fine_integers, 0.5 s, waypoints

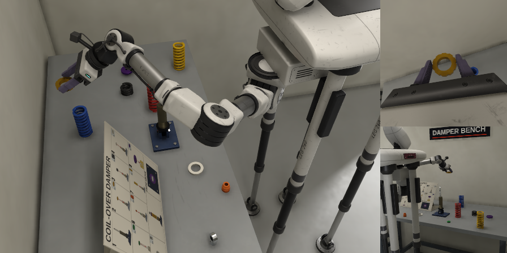R 847 -145 1157, 79 -19 -59, -23 -97 0, 57. Base. Camera 765 841 1937, -21 -65 -73, -95 31 0
84717,-14512,115718,26876,-3133,13727,5709,0,0,0

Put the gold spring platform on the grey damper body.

84587,-14538,115835,26868,-3136,13753,4600,-13159,-722,-25
